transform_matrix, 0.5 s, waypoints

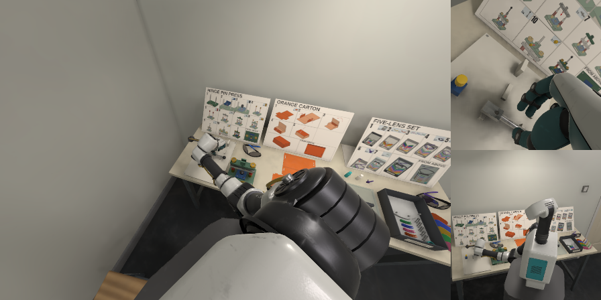R 506 -383 55, -3 -2 -100, 50 -87 0, 23, tips 15 28 124, 24 66 125, 6 66 126, -10 40 66, -21 39 60. Base. Head -41 51. Camera 49 -54 763, 47 -42 -78, -66 -75 0
matrix: 0.865 0.502 -0.028 0.506 0.501 -0.865 -0.016 -0.383 -0.032 0.000 -0.999 0.055; gripper: 0.023; thumb: 0.015 0.028 0.124; index: 0.024 0.066 0.125; middle: 0.006 0.066 0.126; ring: -0.010 0.040 0.066; little: -0.021 0.039 0.060
base: 0.000 0.000 0.000
head: -0.723 0.888

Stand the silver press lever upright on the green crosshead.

matrix: 0.878 0.477 -0.034 0.506 0.477 -0.879 -0.016 -0.384 -0.038 -0.002 -0.999 0.025; gripper: 0.024; thumb: 0.015 0.027 0.124
